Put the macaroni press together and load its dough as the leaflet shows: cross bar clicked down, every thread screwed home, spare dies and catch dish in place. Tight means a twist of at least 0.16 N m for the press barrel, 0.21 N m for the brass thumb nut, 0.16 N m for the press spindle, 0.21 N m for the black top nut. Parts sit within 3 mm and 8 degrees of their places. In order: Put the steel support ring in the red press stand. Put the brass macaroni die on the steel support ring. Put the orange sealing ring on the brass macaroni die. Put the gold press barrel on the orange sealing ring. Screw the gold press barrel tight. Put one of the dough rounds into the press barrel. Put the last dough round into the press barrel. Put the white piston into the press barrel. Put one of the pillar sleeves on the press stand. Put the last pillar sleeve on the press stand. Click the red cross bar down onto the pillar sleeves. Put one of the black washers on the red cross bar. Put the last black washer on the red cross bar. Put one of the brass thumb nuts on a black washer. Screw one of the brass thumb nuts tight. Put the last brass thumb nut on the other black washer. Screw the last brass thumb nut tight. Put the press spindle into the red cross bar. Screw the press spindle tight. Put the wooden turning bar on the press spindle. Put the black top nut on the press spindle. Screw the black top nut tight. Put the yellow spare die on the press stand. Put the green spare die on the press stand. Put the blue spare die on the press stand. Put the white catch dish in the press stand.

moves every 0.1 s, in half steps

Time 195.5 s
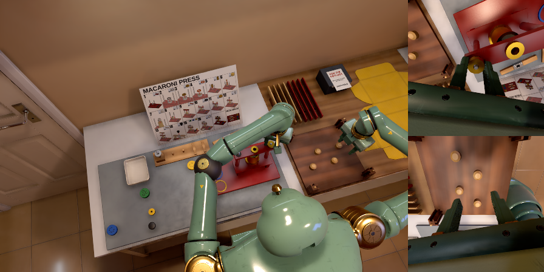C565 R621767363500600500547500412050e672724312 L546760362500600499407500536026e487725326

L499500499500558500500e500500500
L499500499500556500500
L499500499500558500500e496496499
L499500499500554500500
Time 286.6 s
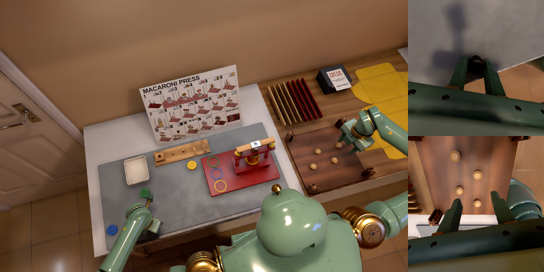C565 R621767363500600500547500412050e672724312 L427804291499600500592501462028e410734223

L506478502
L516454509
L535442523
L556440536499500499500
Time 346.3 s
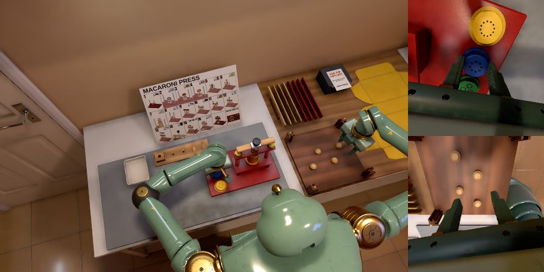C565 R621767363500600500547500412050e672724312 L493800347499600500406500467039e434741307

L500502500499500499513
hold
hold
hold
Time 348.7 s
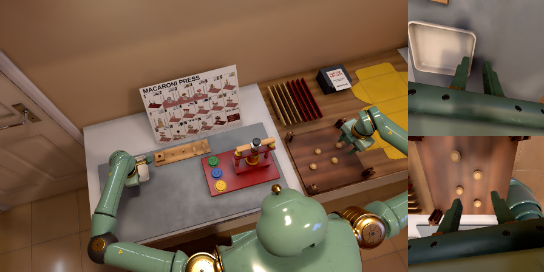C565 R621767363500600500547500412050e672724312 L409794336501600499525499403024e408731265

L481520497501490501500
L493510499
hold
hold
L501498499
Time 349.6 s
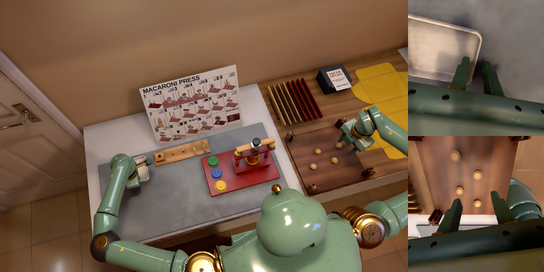C565 R621767363500600500547500412050e672724312 L408803337500600500527499404024e408734266

L500526500
hold
L500500500
hold
L500500500500500500476
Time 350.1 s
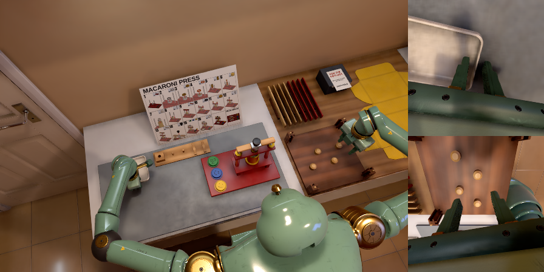C565 R621767363500600500547500412050e672724312 L408805337500600500527500404024e409735267

hold
hold
hold
hold
hold
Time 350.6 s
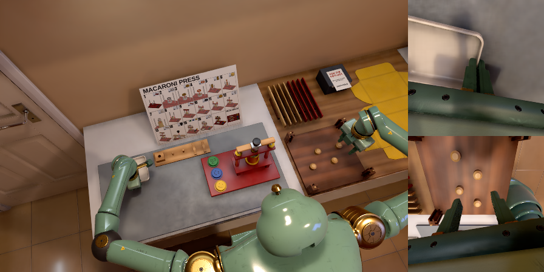C565 R621767363500600500547500412050e672724312 L408805337500600500528500404002e409735267

L503474497
L507446493
L519426482
L532418470
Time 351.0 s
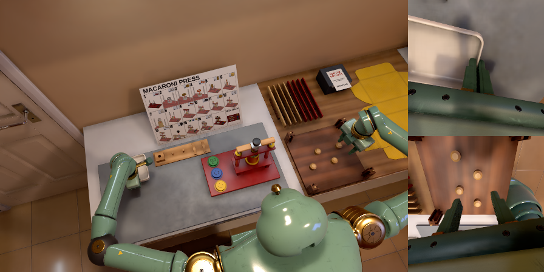C565 R621767363500600500547500412050e672724312 L410793334500600500527500404002e408732264

L544420459
L555428453
L565436451
L571440450
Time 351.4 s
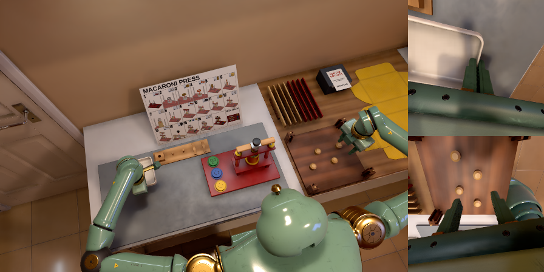C565 R621767363500600500547500412050e672724312 L423778324499600501527501404002e406727255

L575446452
L578450454
L582454455
L587456459
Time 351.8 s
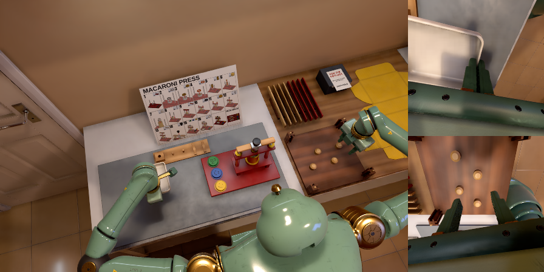C565 R621767363500600500547500412050e672724312 L440768315499600501528501404002e406724252

L588460463e503472521
L591464466e505466531
L596466470
L598470474
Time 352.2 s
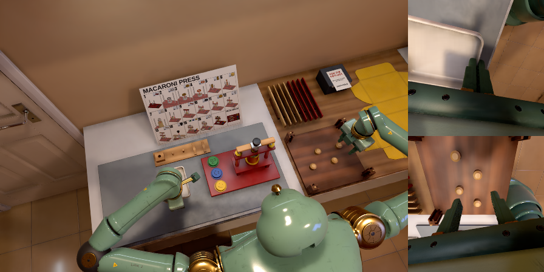C565 R621767363500600500547500412050e672724312 L461760308499600501527501404002e407717259

L599474478
L601476483499502499500
L601480488
L603484492
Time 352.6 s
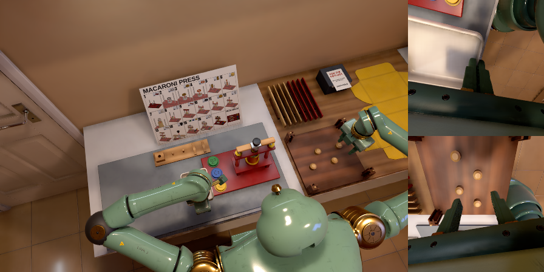C565 R621767363500600500547500412050e672724312 L483755305499600500526501404002e415706277

L606488498
L605494502
L602502508
L603510514
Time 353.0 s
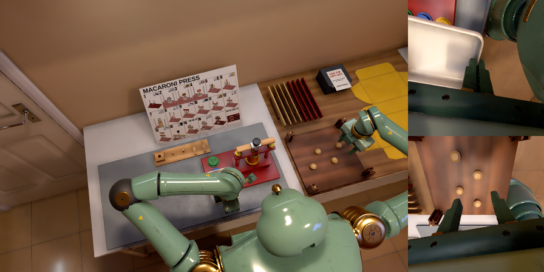C565 R621767363500600500547500412050e672724312 L505755306499600500526500403002e432696297

L602518518
L598528520
L591540524
L585550527501500499500
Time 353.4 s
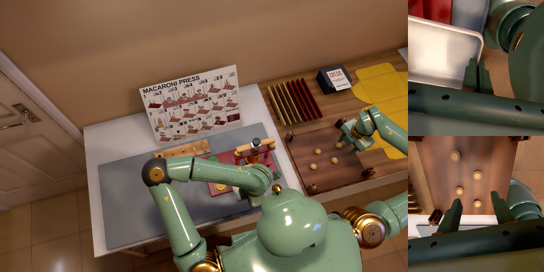C565 R621767363500600500547500412050e672724312 L526762311499600499526500403002e453696313

L575562527
L565572526e566556543
L550584523e550572537
L538590518
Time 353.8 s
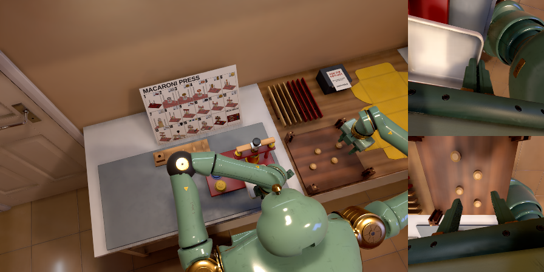C565 R621767363500600500547500412050e672724312 L539779317499600499526499404002e468708322

L526590513
L517586507
L509568502
L504548501
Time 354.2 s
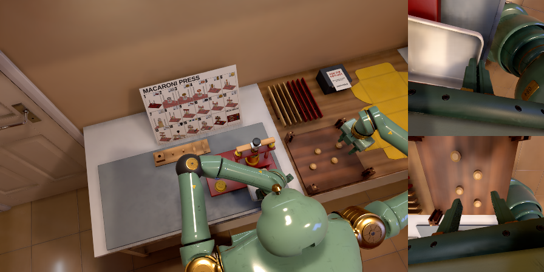C565 R621767363500600500547500412050e672724312 L542796318500600499527499404002e473721325

L503524500
hold
L499500499
hold
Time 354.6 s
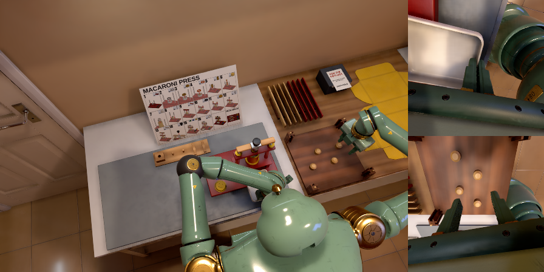C565 R621767363500600500547500412050e672724312 L542799318500600500527500404002e473724326

L499500501
L494500516
L489500533
L487500542501498501500
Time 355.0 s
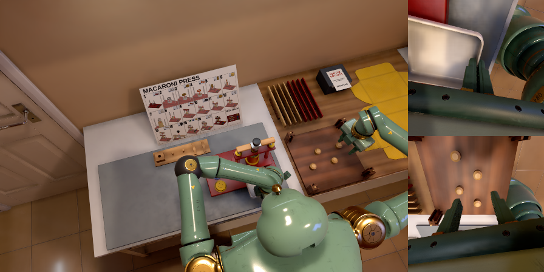C565 R621767363500600500547500412050e672724312 L540799323500600499527499404002e472725325

L486500543e486512498
L486502543e486516498
L487504545501500499500e489512498
L490504539
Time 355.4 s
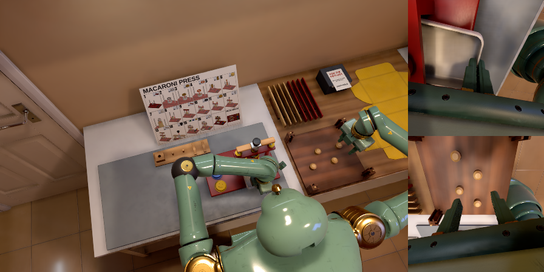C565 R621767363500600500547500412050e672724312 L537800333500600500527500404002e469727325

L490504529500500500511
L494502516
hold
hold
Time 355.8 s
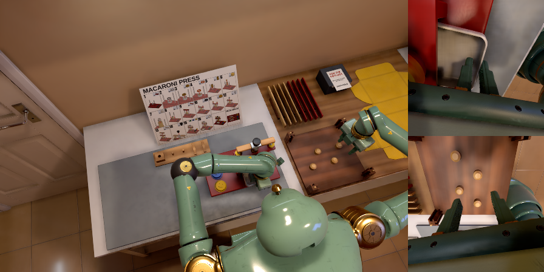C565 R621767363500600500547500412050e672724312 L536800336500600499527499404013e468728325

L500500500504500501500
L500500503516500503500
L498498509526500507500
L495496514530500508500
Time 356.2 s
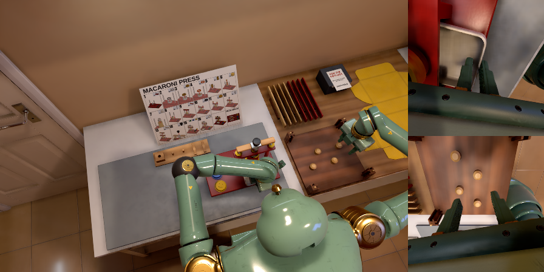C565 R621767363500600500547500412050e672724312 L536800338496599513527514405013e469726325

L494496519530500508500
L493498520525500508500
L494498522517500505500
L494498516509500502500
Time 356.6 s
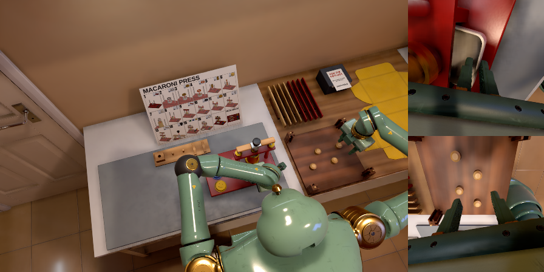C565 R621767363500600500547500412050e672724312 L535800342492595529526530408013e472723325

L495498512
L498500509
L498500506
hold
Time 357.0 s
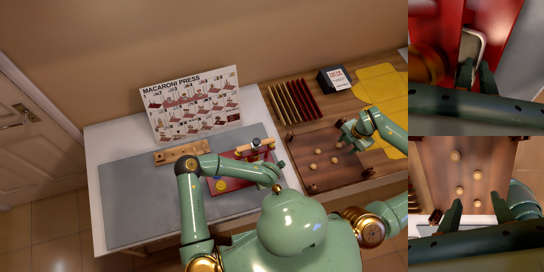C565 R621767363500600500547500412050e672724312 L534800344492595530526531408013e471723325

hold
hold
L502484494
L504466490
L505454486
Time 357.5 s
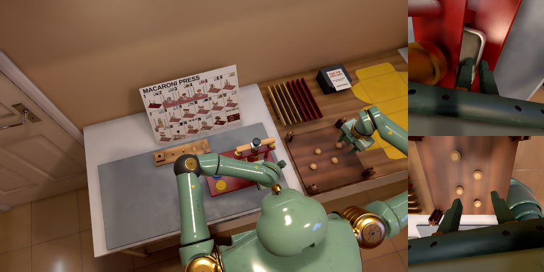C565 R621767363500600500547500412050e672724312 L535796343492595530526531409013e471720325

L503450481500500500537
L498448485
L491446486497500500500
L475442477493500499500
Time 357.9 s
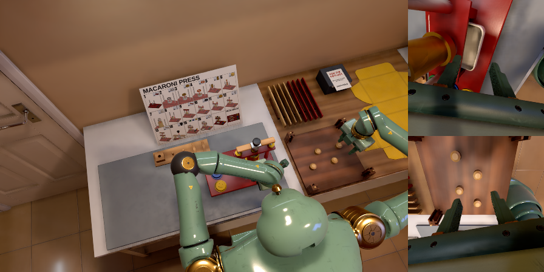C565 R621767363500600500547500412050e672724312 L534785340492595529526530408050e470711323

L455438466491500498500
L438442458491500498500e430464467
L427452456491500498500e420474461
L418460460490500499500e412482454
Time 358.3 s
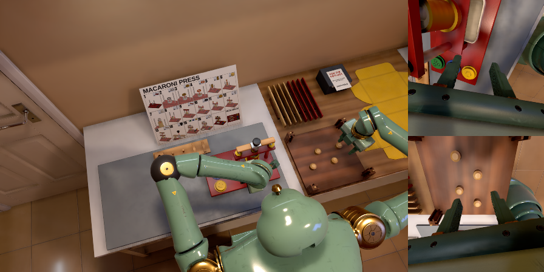C565 R621767363500600500547500412050e672724312 L521772332494597524526525407050e455703316

L414466464489500498500e409490443
L410470469489498498500e410494436
L406474473489498498500
L405478480489500498500
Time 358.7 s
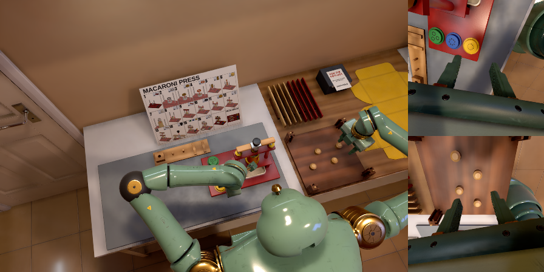C565 R621767363500600500547500412050e672724312 L502765325497599516527517405050e434702302

L404480485487500499500
L403484492487500499500
L401486500490500499500
L400490507490500499500
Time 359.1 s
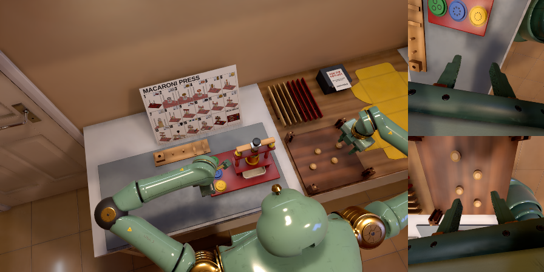C565 R621767363500600500547500412050e672724312 L480762323498600509527509404050e418706284

L403494513490500499500
L409502521490500499500
L419508525493498499500
L443518519
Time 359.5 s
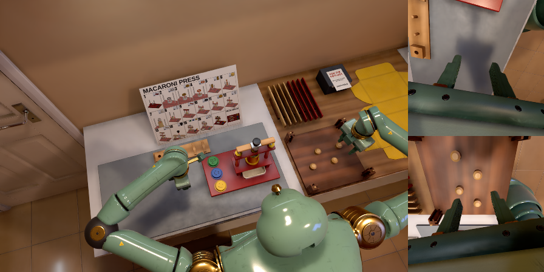C565 R621767363500600500547500412050e672724312 L461762327500600502527501404050e412712274

L465522512499500501500
L485514505
L496506502499500501500
hold
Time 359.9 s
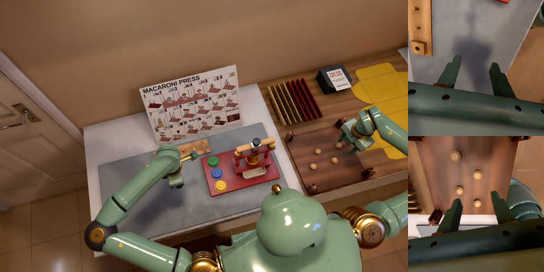C565 R621767363500600500547500412050e672724312 L456765329500600500527500404050e411714273

hold
hold
hold
hold
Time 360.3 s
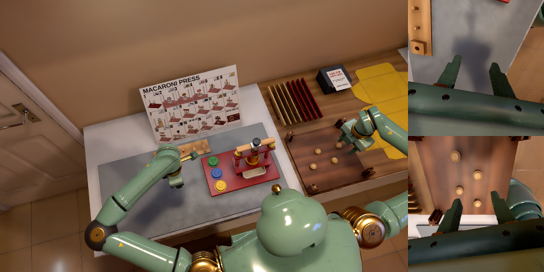C565 R621767363500600500547500412050e672724312 L456765329500600500527500404050e411714273

hold
hold
hold
hold
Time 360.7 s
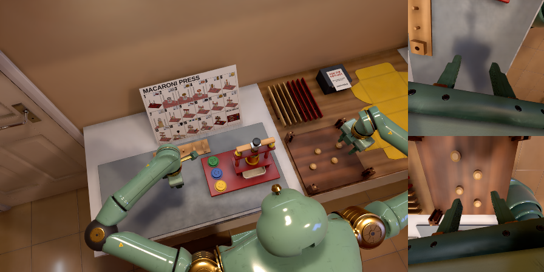C565 R621767363500600500547500412050e672724312 L456765329500600500527500404050e411714273

done
